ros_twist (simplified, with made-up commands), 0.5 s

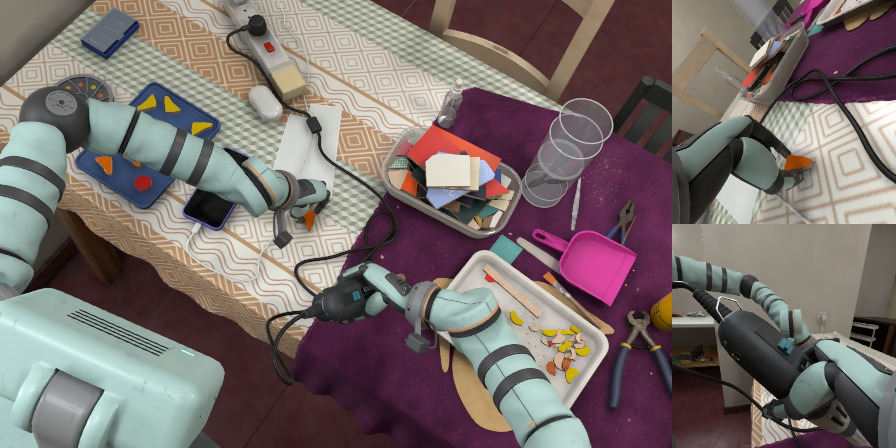R 454 -24 148, -59 47 -66, 44 87 23, 15, tips 9 14 106, 16 45 102, 4 36 94. L 591 137 11, 0 0 -100, -96 28 0, 10, tips 13 -23 104, 13 -55 105, 6 -37 59. Base. Camera 126 -202 1155, 38 23 -90, 63 -77 7

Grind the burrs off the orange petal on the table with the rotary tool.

right_twist: {linear: {x: 0.000, y: 0.000, z: 0.000}, angular: {x: 0.00, y: 0.00, z: 0.00}}
right_gripper: {position: 0.000}
right_thumb: {thumb_x: 0.000, thumb_y: 0.000, thumb_z: 0.000}
right_index: {index_x: 0.000, index_y: 0.000, index_z: 0.000}
right_middle: {middle_x: 0.000, middle_y: 0.000, middle_z: 0.000}
left_twist: {linear: {x: 0.001, y: -0.001, z: 0.001}, angular: {x: 0.00, y: 0.00, z: -0.03}}
left_gripper: {position: 0.000}
left_thumb: {thumb_x: 0.000, thumb_y: 0.000, thumb_z: 0.000}
left_index: {index_x: 0.000, index_y: 0.000, index_z: 0.000}
left_middle: {middle_x: 0.000, middle_y: 0.000, middle_z: -0.003}
cmd_vel: {linear: {x: 0.000, y: 0.000}, angular: {z: 0.000}}
